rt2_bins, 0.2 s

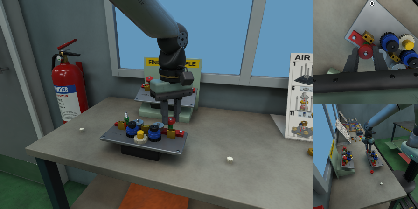R 543 -33 102, 0 0 -100, -66 75 0, 27. Base. Camera 92 -137 345, 87 29 -39, 31 -95 -1

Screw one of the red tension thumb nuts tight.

0 128 128 129 128 128 129 157 128 128 128
